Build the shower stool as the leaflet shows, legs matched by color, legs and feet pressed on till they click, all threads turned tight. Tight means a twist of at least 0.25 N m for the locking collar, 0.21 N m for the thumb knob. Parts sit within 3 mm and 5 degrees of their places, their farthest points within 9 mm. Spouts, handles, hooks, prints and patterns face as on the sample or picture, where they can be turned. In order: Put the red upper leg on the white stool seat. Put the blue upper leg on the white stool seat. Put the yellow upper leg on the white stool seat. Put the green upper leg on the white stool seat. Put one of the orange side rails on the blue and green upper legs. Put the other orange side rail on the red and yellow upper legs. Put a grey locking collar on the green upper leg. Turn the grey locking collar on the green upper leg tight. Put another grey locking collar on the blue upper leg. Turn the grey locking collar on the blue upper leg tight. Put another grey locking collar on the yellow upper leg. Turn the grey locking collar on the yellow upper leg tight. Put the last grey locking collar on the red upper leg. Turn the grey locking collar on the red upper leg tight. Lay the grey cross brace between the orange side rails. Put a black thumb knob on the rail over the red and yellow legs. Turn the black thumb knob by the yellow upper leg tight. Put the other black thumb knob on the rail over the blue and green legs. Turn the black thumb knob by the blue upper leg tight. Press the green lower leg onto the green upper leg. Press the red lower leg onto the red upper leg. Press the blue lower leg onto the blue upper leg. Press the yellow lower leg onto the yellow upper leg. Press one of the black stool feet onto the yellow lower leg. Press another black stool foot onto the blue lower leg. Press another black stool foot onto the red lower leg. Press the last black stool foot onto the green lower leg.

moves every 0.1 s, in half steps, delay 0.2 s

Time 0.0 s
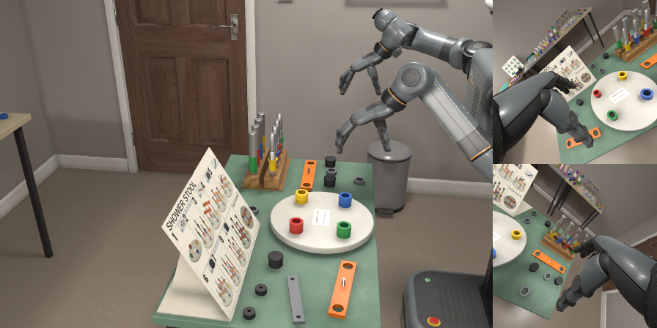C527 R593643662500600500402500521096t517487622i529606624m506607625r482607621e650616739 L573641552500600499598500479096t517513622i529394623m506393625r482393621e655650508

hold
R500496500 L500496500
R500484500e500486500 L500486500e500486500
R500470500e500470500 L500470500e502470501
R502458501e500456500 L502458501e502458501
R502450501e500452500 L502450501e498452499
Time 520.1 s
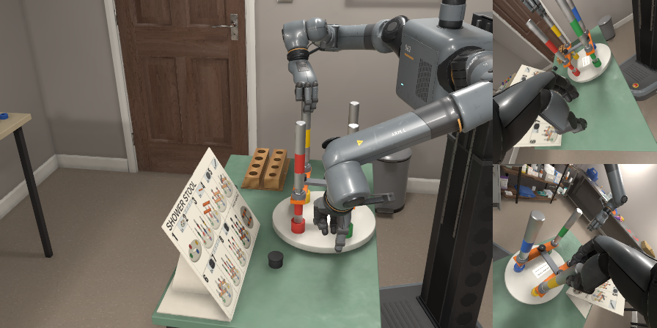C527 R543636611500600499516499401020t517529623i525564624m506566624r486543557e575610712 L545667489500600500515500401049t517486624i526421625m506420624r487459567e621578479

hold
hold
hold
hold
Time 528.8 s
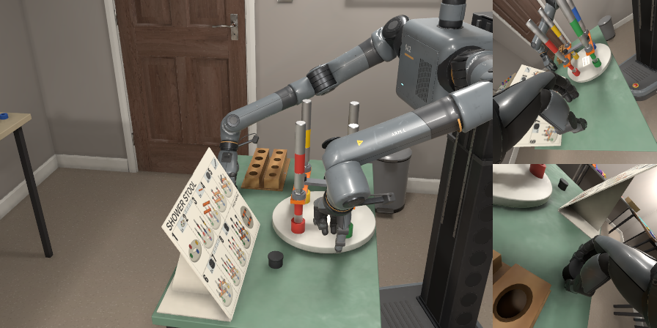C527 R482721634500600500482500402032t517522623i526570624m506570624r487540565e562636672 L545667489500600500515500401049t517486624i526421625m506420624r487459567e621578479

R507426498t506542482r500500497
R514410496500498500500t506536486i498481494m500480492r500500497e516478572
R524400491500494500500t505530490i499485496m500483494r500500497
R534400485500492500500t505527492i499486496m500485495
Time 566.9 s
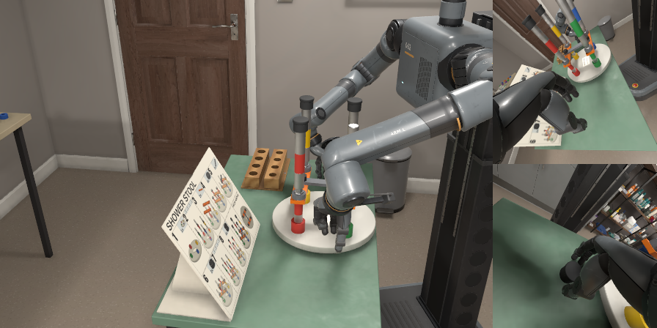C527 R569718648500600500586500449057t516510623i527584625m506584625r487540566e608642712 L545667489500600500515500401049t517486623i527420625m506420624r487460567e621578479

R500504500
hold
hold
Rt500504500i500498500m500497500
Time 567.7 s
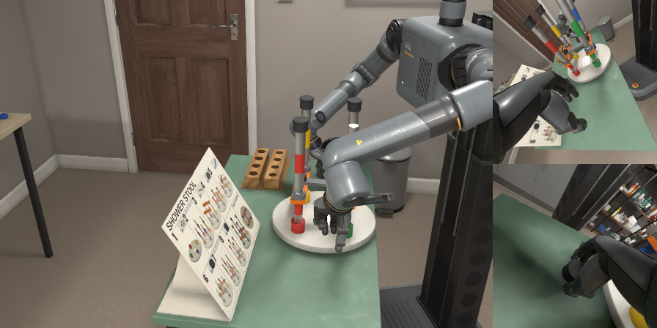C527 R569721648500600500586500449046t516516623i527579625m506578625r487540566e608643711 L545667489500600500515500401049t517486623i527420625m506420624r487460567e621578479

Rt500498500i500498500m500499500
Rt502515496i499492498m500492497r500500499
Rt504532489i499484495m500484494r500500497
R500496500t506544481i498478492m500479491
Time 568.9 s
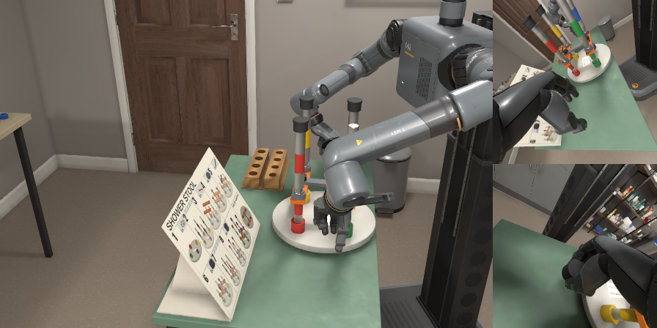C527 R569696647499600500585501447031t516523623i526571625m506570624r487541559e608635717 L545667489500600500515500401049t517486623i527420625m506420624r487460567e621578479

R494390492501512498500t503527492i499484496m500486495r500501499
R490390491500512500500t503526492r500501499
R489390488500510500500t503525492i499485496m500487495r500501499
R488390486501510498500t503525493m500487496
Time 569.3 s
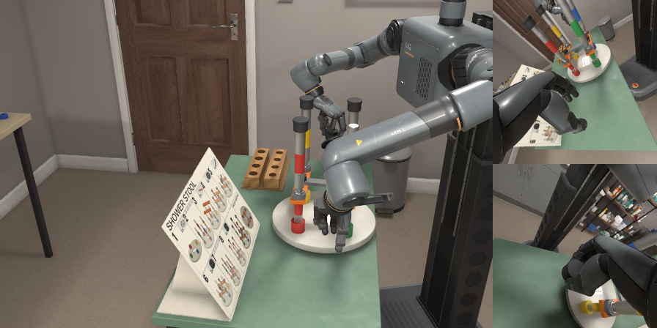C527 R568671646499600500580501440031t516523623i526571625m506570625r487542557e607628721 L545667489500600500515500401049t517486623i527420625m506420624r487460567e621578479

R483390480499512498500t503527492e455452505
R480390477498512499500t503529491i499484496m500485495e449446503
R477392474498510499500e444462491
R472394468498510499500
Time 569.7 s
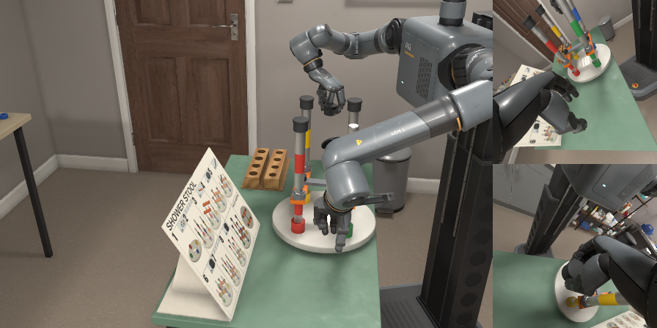C527 R565648643499600500575501434031t516523623i526571625m506570625r486543556e599620722 L545667489500600500515500401049t517486623i527420625m506420624r487460567e621578479

R464400460498512499500m500486495
R457410449499512498500
R448424438499510498500
R440444429500510500500
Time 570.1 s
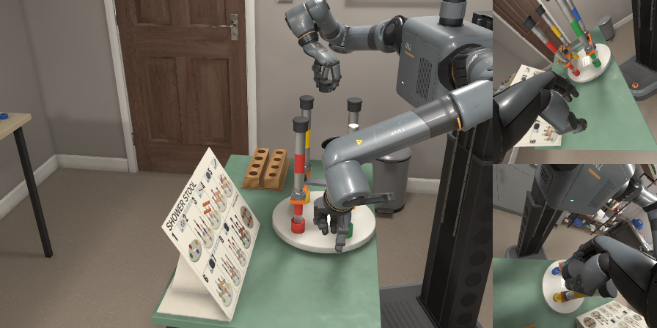C527 R558625635499600500570500428031t516523623i526571625m506570625r486543556e586613718 L545667489500600500515500401049t517486623i527420625m506420624r487460567e621578479

R435468419499512502500
R437486412498512501500t504528491
R452496404498510501500
R473498396498510501500
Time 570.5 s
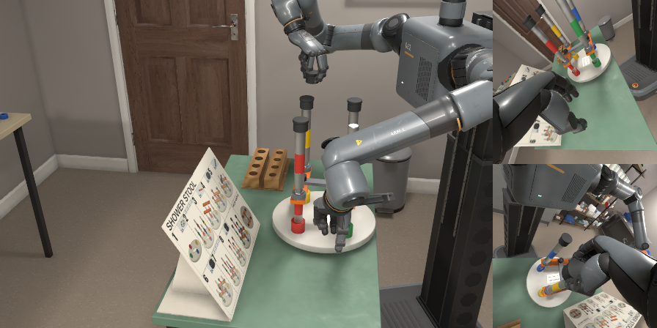C527 R545615619500600501564500423031t516523623i526571625m506570625r486543556e567608705 L545667489500600500515500401049t517486623i527420625m506420624r487460567e621578479

R503500394499512502500
R530500394499512502500
R553500403498510501500
R565500409498510501500
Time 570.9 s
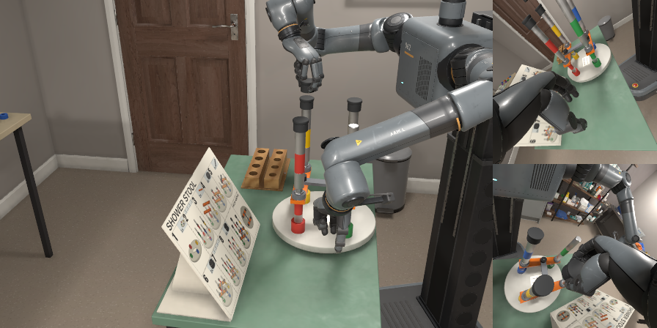C527 R542615597500600501557501418031t516523623i526571625m506570625r486543556e556607689 L545667489500600500515500401049t517486623i527420625m506420624r487460567e621578479

R569502410498510501500
R569506412496508501500
R564512419496506499500
R558518428498504499500
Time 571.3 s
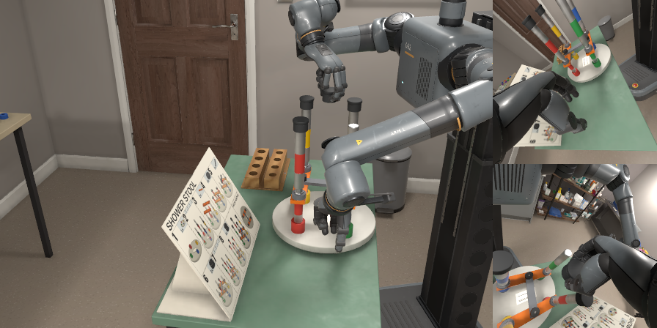C527 R556615577500600501551501414031t517523623i526571625m506569625r486543556e551607676 L545667489500600500515500401049t517486623i527420625m506420624r487460567e621578479

R541524448
R526526468
R513518485
hold
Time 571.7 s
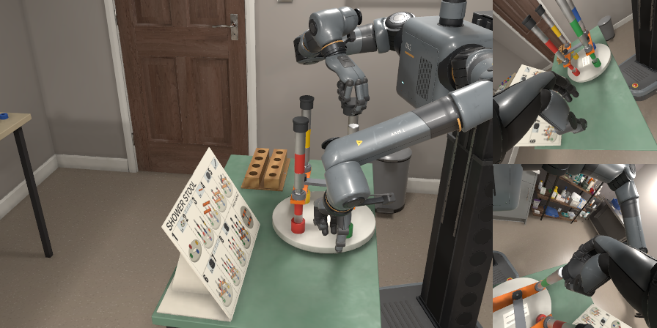C527 R567619563500600501549501413031t517523623i526571625m506569625r486543556e549607665 L545667489500600500515500401049t517486623i527420625m506420624r487460567e621578479

hold
hold
hold
R502504501
R501508502
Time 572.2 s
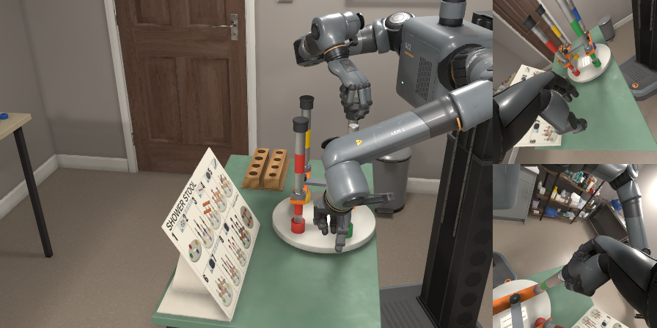C527 R568621562500600500549500413031t517523623i526571625m506569625r486543556e549608664 L545667489500600500515500401049t517486623i527420625m506420624r487460567e621578479

R501510502
R502512501
R502512501
R502510501
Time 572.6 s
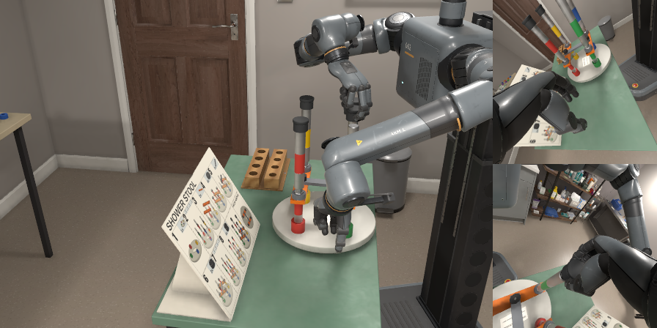C527 R568622562500600500549500413031t517523623i526571625m506569625r486543556e549609664 L545667489500600500515500401049t517486623i527420625m506420624r487460567e621578479

R501510502500502500500
R499512502
R500512500
R500512500
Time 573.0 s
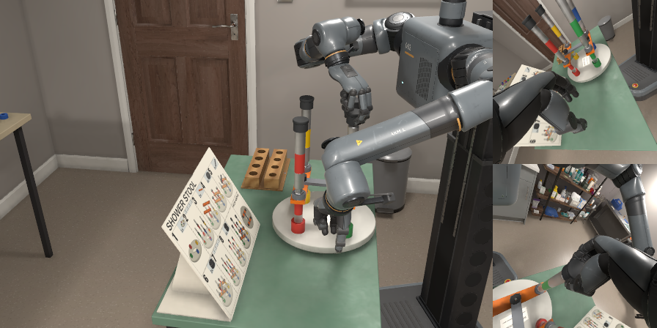C527 R568625562500600500549500413031t517523623i526571625m506569625r486543556e549610665 L545667489500600500515500401049t517486623i527420625m506420624r487460567e621578479

R500510500
R500510500
R502510501
R502512501e500500506
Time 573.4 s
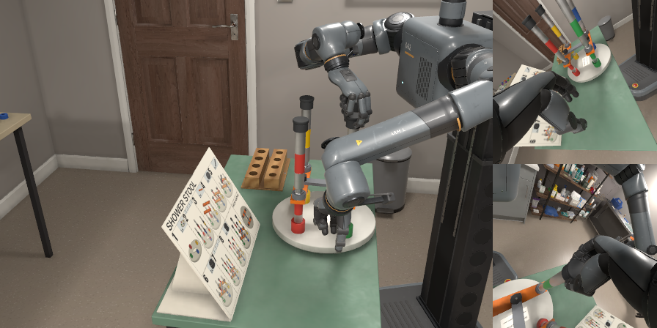C527 R568627563500600500549500413031t517523623i526571625m506569625r486543556e550611666 L545667489500600500515500401049t517486623i527420625m506420624r487460567e621578479

R500512500
R500510500
R500510500
R502512501
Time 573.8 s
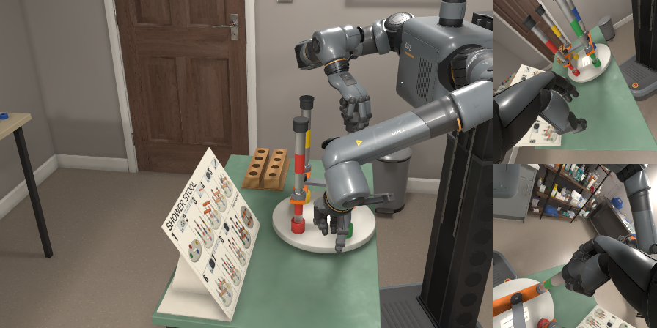C527 R568630563500600500549500413031t517523623i526571625m506569625r486543556e550612666 L545667489500600500515500401049t517486623i527420625m506420624r487460567e621578479

hold
hold
hold
R500504500
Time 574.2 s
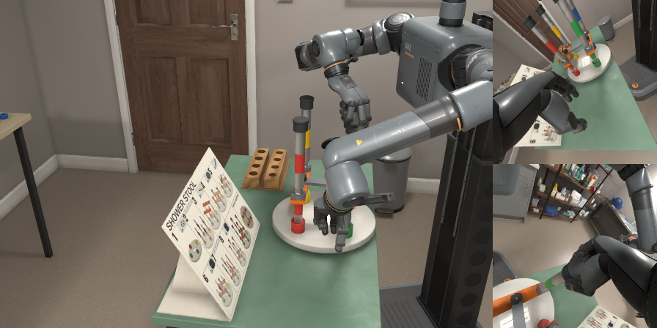C527 R568632563500600500549500413031t516523623i526571625m506570625r486543556e550613667 L545667489500600500515500401049t517486623i527420625m506420624r487460567e621578479

R500508500
R499512502
R499518502
R500524500t503529491
R500528500t503530490i499483495m500485494
R499530502t504533489i498481495m500484494
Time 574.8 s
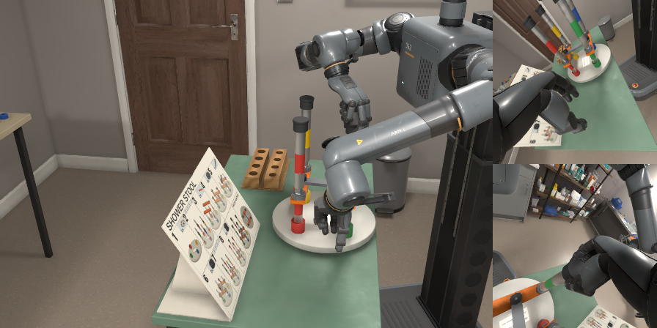C527 R568632562500600499549499413031t517523623i526571625m506569625r486543556e550613667 L546667489500600500515500401049t517486623i527420625m506420624r487460567e621578479

R498530501t504535488m500483494
R498530501t505538486i498480494m500482493
hold
hold
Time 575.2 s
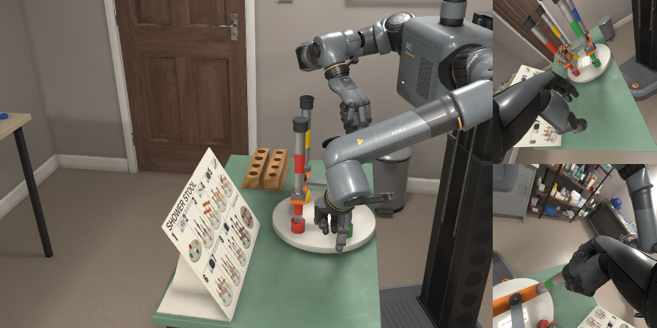C527 R568633562499600498548499413030t516523623i526570624m506568624r486543556e551613667 L546667489500600500515500401049t517486623i527420625m506420624r487460567e621578479

R496506499502500499500
R498508501
R499504502t505536487i498481495m500483494
R499496502t505535488i499482495m500484494
R499496502t505533489m500485495
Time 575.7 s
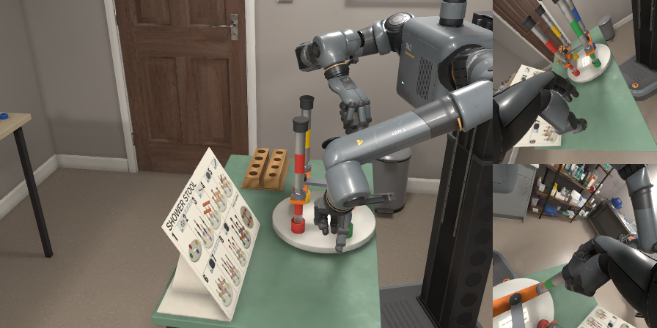C527 R568632562500600499548499413030t515522623i526570624m506568624r486543556e550613667 L545667489500600500515500401049t517486623i527420625m506420624r487460567e621578479

R499498502500498500500t504531490i499483496
Rt504529491i499484496m500486495
Rt503528492i499485496m500487495
Rt502521495i499489498m500490497
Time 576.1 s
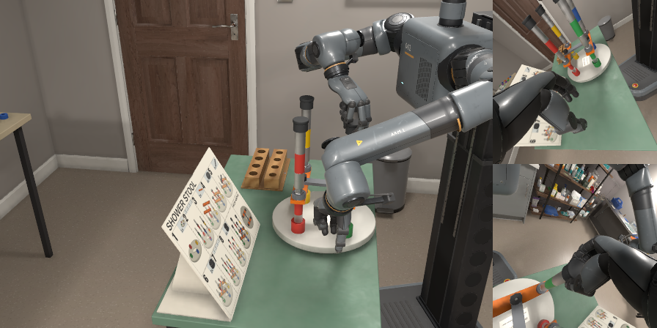C527 R568632562500600499549499413031t516522623i526570625m506569624r486543556e550613667 L545667489500600500515500401049t517486623i527420625m506420624r487460567e621578479

Rt501507499i500496499m500496499
R499500502t500499500i500501500m500501500
Ri500501500
R499502502t500499500i500501500m500502500
Rt500498500i500502500m500502500
R500496500t500494500i500505500m500505500r500499502
R500478500t501491500i501511500m500511500r500499505
R500456500t501490500i501511500m500512500r500499505
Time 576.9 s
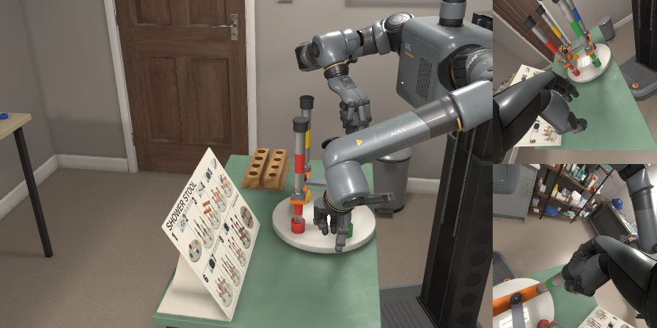C527 R568632562500600499549499413036t516520624i526573625m506572625r486543556e550613667 L545667489500600500515500401049t517486623i527420625m506420624r487460567e621578479

R491438501i501506500m500508500r500499506
R477436506t500497500r500499505
R446458513r500499504
R416484521
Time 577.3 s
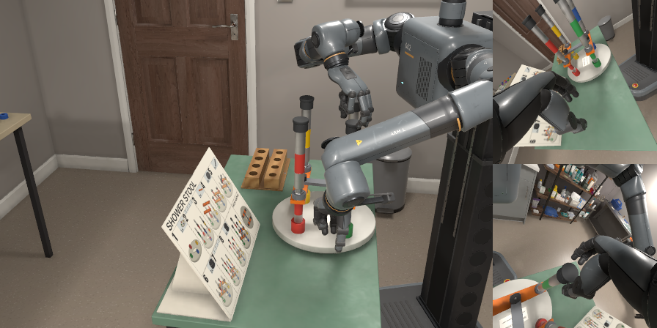C527 R567624563500600499549500413058t517509624i527584625m506584625r487541562e549609665 L545667489500600500515500401049t517486623i527420625m506420624r487460567e621578479

R403498525
R403502525
R403500523
R406500521502500501500
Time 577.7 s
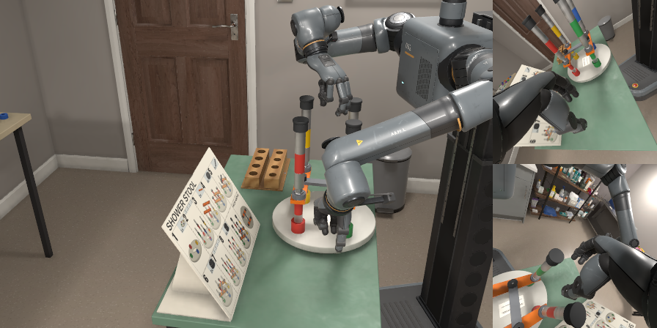C527 R551618566500600499549499413060t517508624i527584625m506585625r487540566e549606667 L545667489500600500515500401049t517486623i527420625m506420624r487460567e621578479

R406502521
R403502523
R401502524
R405502523
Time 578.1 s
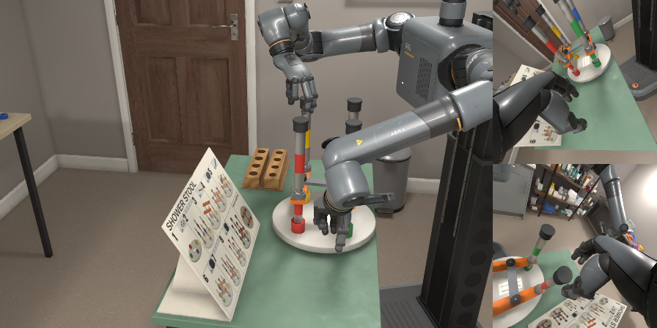C527 R530618571501600500549500413060t517508624i527584625m506585625r487540566e548604666 L545667489500600500515500401049t517486623i527420625m506420624r487460567e621578479

R414502520
R424502517
R442502514
R460502509
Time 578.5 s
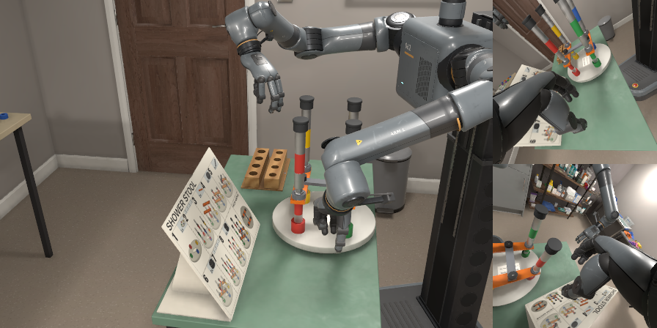C527 R510619575501600500549499413060t517508624i527584625m506585625r487540566e547600660 L545667489500600500515500401049t517486623i527420625m506420624r487460567e621578479

R477502506
R493500502
hold
hold
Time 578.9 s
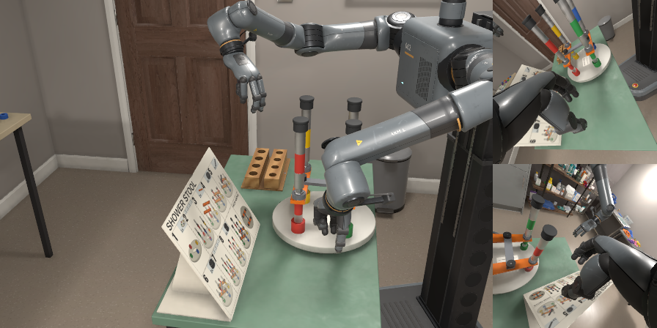C527 R500619577500600500549500413060t517508624i527584625m506585625r487540566e547597654 L545667489500600500515500401049t517486623i527420625m506420624r487460567e621578479

hold
hold
hold
hold
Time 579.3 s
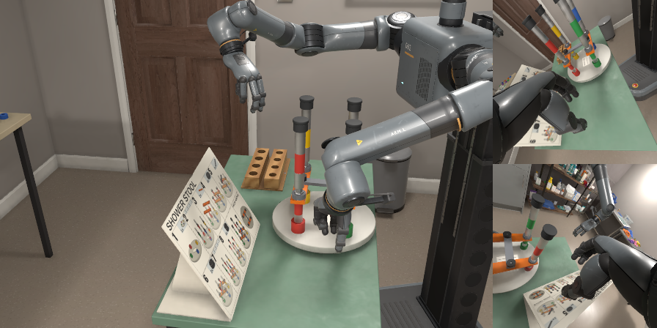C527 R500619578500600500549500413060t517508624i527584625m506585625r487540566e547596654 L545667489500600500515500401049t517486623i527420625m506420624r487460567e621578479

hold
hold
hold
hold
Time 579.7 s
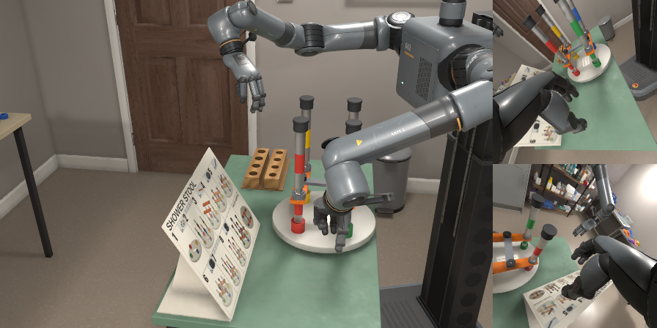C527 R500619578500600500549500413060t517508624i527584625m506585625r487540566e547596654 L545667489500600500515500401049t517486623i527420625m506420624r487460567e621578479

hold
hold
hold
hold
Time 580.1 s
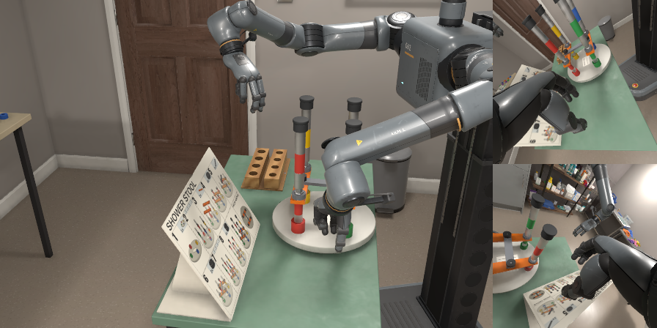C527 R500619578500600500549500413060t517508624i527584625m506585625r487540566e547596654 L545667489500600500515500401049t517486623i527420625m506420624r487460567e621578479

done
